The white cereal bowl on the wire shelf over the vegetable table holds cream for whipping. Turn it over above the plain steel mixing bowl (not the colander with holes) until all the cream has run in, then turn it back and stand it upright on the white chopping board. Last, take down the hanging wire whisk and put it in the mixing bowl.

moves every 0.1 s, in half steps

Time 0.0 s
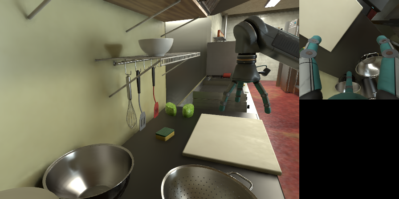C516 R583554405500600500473500404142t500418647i571541647m429541647e645536389

R502498501
R502496501
R500488500e500488500
R500476500e500476500
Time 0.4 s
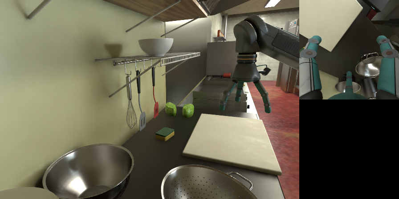C516 R583553405500600500473500404142t500418647i571541647m429541647e645536389

R500460500e500460500
R502444501e497452501
R499432502e499444502
R499426502e500440500
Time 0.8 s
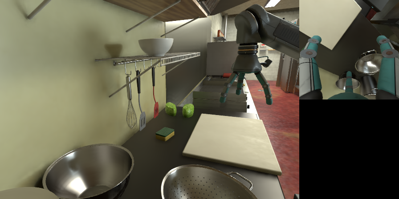C516 R583545405499600500473500404142t500418647i571541647m429541647e645529389

R499428502e500438500
R500432500e500438500
R500432500e502438501
R500434500e500438500
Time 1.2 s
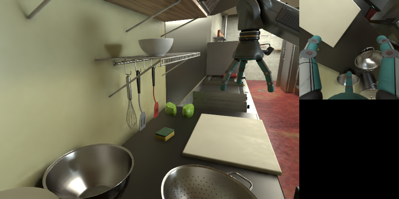C516 R583534405499600500473500404142t500418647i571541647m429541647e645519389

R501434503e500438500
R501432503e500438500
R501434503e500438500
R500434500e500438500
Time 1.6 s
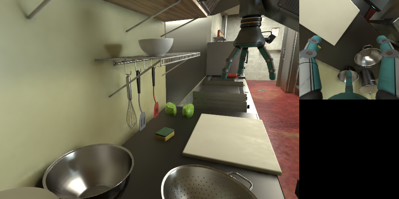C516 R583524405499600500473500404142t500418647i571541647m429541647e645509389

R500434500e500438500
R500434500e500438500
R499432502e500438500
R499434502e500438500
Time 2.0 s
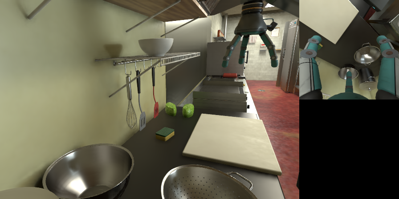C516 R583514405499600500473500404142t500418647i571541647m429541647e645499389

R499440502e500438500
R500450500e502442501
R500466500e503458499
R502480501
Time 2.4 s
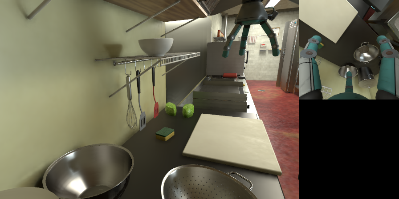C516 R582507405500600500473500404142t500418647i571541647m429541647e645489389

hold
hold
hold
R498496504501506503500t500508500i493496500m507496500
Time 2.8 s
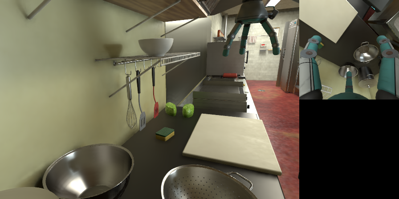C516 R583506405500600500473500404142t500418647i571541647m429541647e645488389

R495494507500514504500t500512500i490494500m510494500
R489490515501528507500t500511500i490495500m510495500
R482486521501542512500t500508499i491495499m509495499
R474480528501558518500t500506500i491495500m509495500
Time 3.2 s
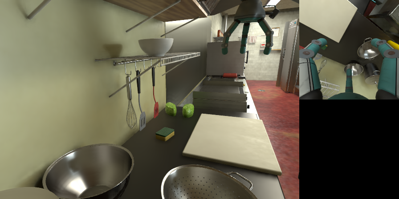C516 R580505407496600501458499409118t500432647i557533647m443533647e645489390

R469476535501572522500t500505500i491494500m509494500
R465472539499584528500t500506500i490494500m510494500
R462472542497588531500t500507500i490494500m510494500
R461470544494590532500t500508500i490494500m510494500
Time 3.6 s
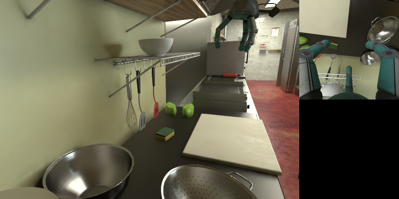C516 R575501413483598505424490435095t500440647i546526647m454526647e643489392

R461470544492590534500t500508500i490494500m510494500
R459470543486590536500t500508500i490494500m510494500
R459470543486590537500t500508500i496498500m504498500
R461470544481588538500t500509500i495498500m505498500
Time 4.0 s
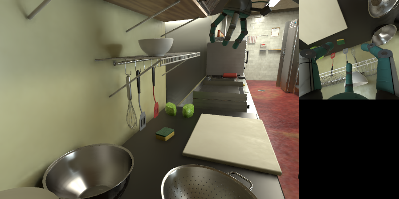C516 R568497420468594511407471479074t500450647i537521647m463521647e643490393

R462468542480586539500t500511500
R460468541478584540500t500503500i494496499m506496499
R459468543475584541500t500514497i480488494m520488494
R459470543472582542500t500504499i496497499m504497499
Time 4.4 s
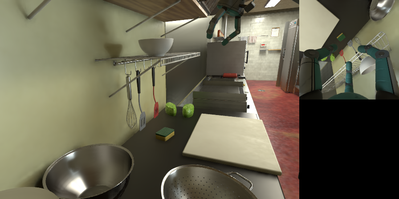C516 R561492426456588517416452526048t500462646i525514644m475514644e643490395

R459472543470580543500t500502500i505503501m495503501
R461470544466578546500
R461470544465574548500
R457472542463572549500
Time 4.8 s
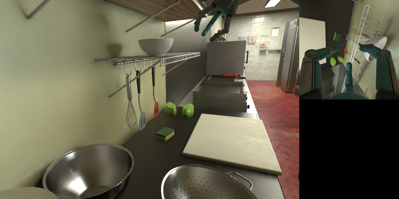C516 R554488433444579523448444564062t500461646i533519647m467519647e643490396

R453476542463568549500
R445482541460564550500
R440488541463558549500
R440494537466548546500
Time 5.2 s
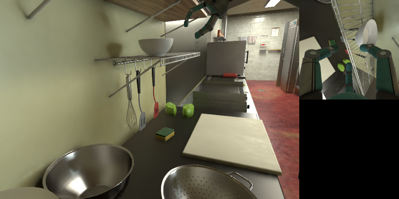C516 R545485440434569529488452587063t500461646i534520647m466519647e643490396

R445498530471540540500
R457500523477528531500
R469500515484518521500
R483500510492510514500
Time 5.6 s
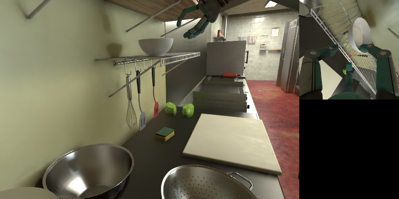C516 R538485443428561532509463592063t500461646i534520647m466520647e643490397

hold
hold
hold
hold
hold
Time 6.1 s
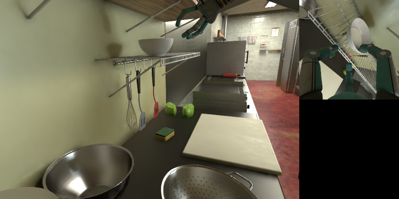C516 R537485444427560532511463592063t500461646i534520647m466520647e643490397

hold
hold
R502498501
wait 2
R498502505
R490508509
R479520517500502500500
R467530525
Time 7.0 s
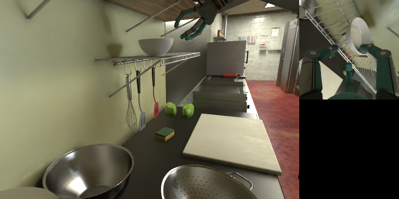C516 R535487445427560533511463592063t500461646i534520647m466520647e642491397

R459540528
R454544530498502499500t500504500i496498500m504498500
R456542526
R457540523t500504500i496498500m504498500
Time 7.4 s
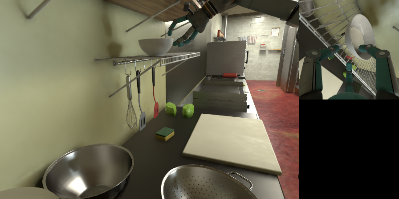C516 R528494449428561533512464593056t500464646i531518647m469518647e636494400

R466532518t500504500i496497500m504498500
R472526514t500504500i496497500m504498500
R481518509t500504500m503498500
R489510506t500507498i491495497m509494497
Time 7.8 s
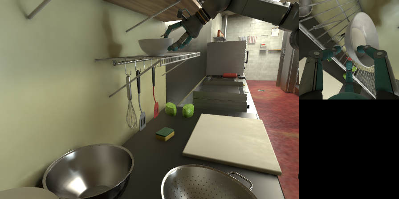C516 R523498452428561533512464593046t500469646i527515646m473516646e632497402

R494504504t500502500i499500500m501499500
Rt500506498i491495497m509495497
Rt500498501i503502501m497502501
Rt500503501i498499501m503499501
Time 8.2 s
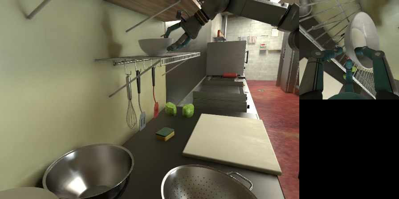C516 R523498452428561533512464593037t500472645i522513645m478513645e631497402

Rt500508502i493496502m507496502
Rt500510501
Rt500512500i490494500m510494500
Rt500505499i496498498m504498498
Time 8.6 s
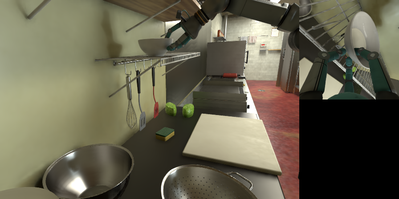C516 R523498452428561533512464593017t500484647i514508647m486508647e631497402

Rt500513493i483491490m517490490
Rt500523486i472484479m529484478
Rt500528481i466480470m535481470
Rt500519489i471482476m526491482
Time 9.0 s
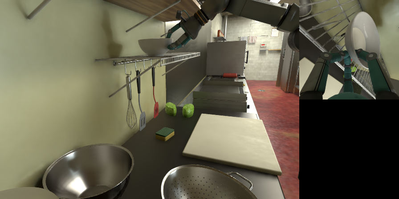C516 R523499452428561533512464593002t500492643i508506644m493499641e631497402

Rt500520487i470480473m527492481
R502496501501500503500t500522485i471480472m529489476
hold
hold
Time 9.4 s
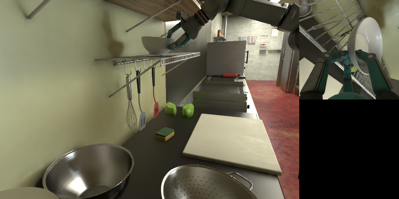C516 R523499452428561533512464593001t500492643i506507643m492498642e631497402

hold
Ri473479473
Rt500517489i478482480m524493483
R503494499t500515491i481484484m522494486
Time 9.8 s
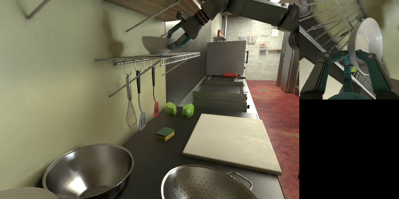C516 R523498452427560533512464593001t500492643i506507644m492498642e632497402

R505492498501500503500
R507486494502500505500i480484483
R507482490502498505500
R505478478503496508500
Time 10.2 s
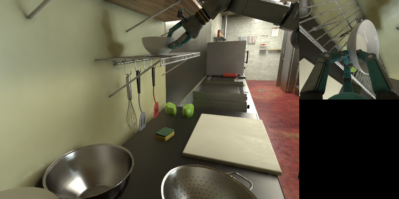C516 R523497451426559533512464592002t500491643i507507644m492497642e633496402

R503474464503494508500t500517489i478483480m524494484
R499472447503492508500t500520487i475481476m527492480
R493474431503490508500t500522484i473479472m530491476
R486476413504486506500t500523483i472477470m531491474
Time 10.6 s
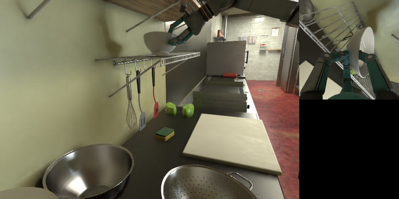C516 R523494444423556531510463592002t500492643i505508644m491496641e636494398

R480482397504482506500t500524483m532492475
R475484384503478503500i474476471
R470488375503476503500
R467490372501476503500i475475471
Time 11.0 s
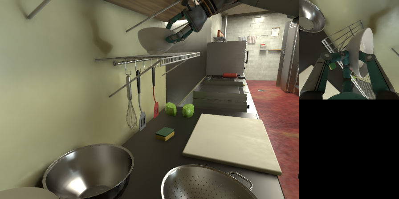C516 R518492424419555522500462593002t500492643i504508644m491495641e637492393

R465494371501476503500
R464498375502476501500m532493475
R460506379502476501500i475474471
R456518387502478501500m532494476
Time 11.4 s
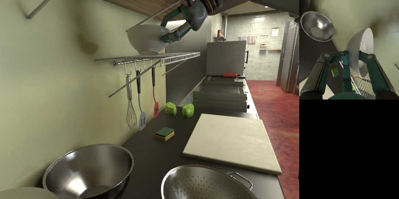C516 R512492404417555512488462592002t500492643i504508644m492495641e634493388

R451528393501480503500
R446544404501482503500m533494476
R443556411501484503500
R438570422501486503500i475473470m533495476
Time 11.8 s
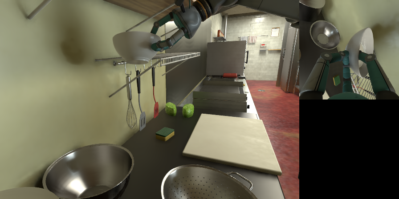C516 R503500388416555504479462590002t500492643i504508644m492495641e629496383

R435580430501488503500
R433588435501488503500
R430592436501488503500
R429592438501490503500m532496477
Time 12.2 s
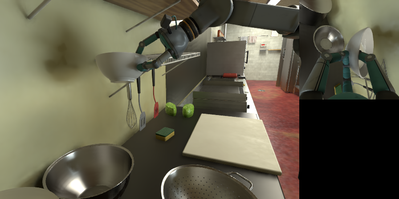C516 R492514378416554499474462589002t500492643i504508644m492495641e622500380

R429594438501490503500i475472469
R429594438501490503500
R431594439501490503500m532497478
R431594439499492502500
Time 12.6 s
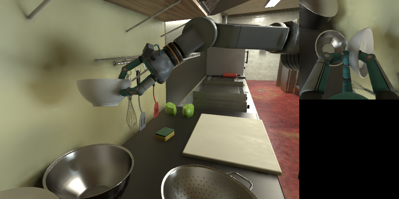C516 R480530367416554494469462587002t500492643i504508644m492495641e612509377

R431594439499492502500
R435592440501492503500i475471468
R438592442501492503500m532498478
R447590448501492503500
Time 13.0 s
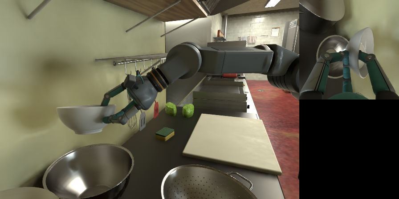C516 R470545358417555491466462586002t500492643i504507644m492495641e601521373

R454588451
R461580459501494503500m532499479
R470570465i475470467
R479556473501496503500
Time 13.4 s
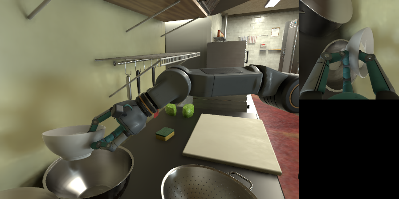C516 R463559351417555488463462585002t500492643i505507644m492495641e593533369

R487544479
R495530487501498503500i476470468m532500479
R499520493i476470467
Rm532500480
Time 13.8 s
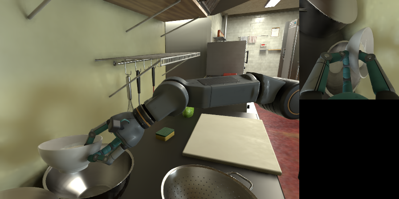C516 R462565348417555488462462585002t500492643i505507644m492495641e592537368

Ri476470468
R502496501m532501480
R502496501501500503500
Ri476469467
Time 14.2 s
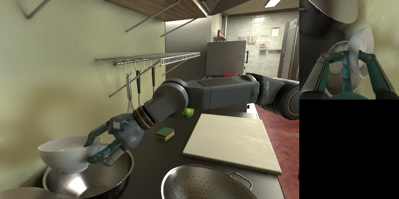C516 R462565348417555487462462585002t500492643i505507644m492495641e591537368

hold
Ri477469468m532502481
R503492503498502505500
R503492503492504508500
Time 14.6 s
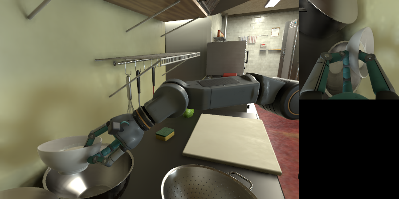C516 R461565348417554487463462585002t500492643i505507644m492495641e592537368

R502490505483510510500
R502488505472516514500m532503481
R499486506461520518500
R499486506453524523500i477468468
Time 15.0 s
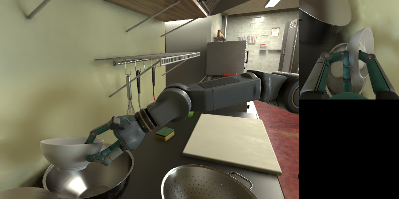C516 R461564348412546487472475593002t500492643i505507644m492495641e594533368

R499484508445524526500
R499486508439524528500m532504482
R498484510436524526500i477468467
R498484510436522526500
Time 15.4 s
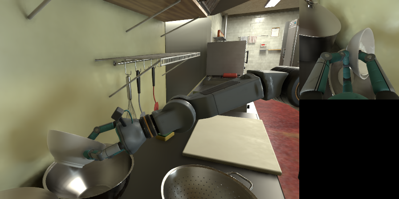C516 R460562349406530486487504599002t500492643i505507644m492495641e596529369

R497484512437518524500
R498482514439516523500i477467467
R497478516441516520500m531505483
R498476519445516515500i477467466
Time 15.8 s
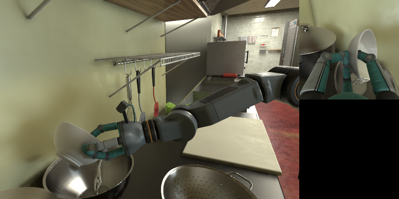C516 R459560351402516488494536593001t500492643i505507644m492495641e596529369

R497474523449518510500
R495472526451518507500i477467467
R494472528454518506500
R496470529454518506500
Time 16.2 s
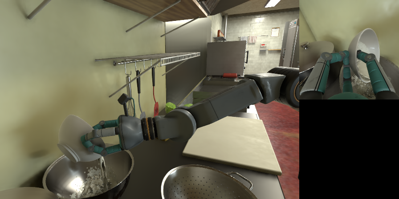C516 R457556355401510494501560580001t500492643i505506644m492496641e595530369

R497470527454518506500m531505482
R497470527454518506500i477468466
R495470526455516508500
R495470526455516508500
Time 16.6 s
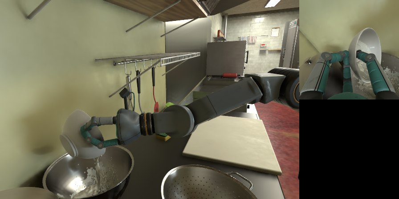C516 R456552359400507501506578562000t500492643i505506644m492496641e595530369

R496472529455516508500i477468467
R499472528454516510500
R502474529453518512500
R506478527451520511500
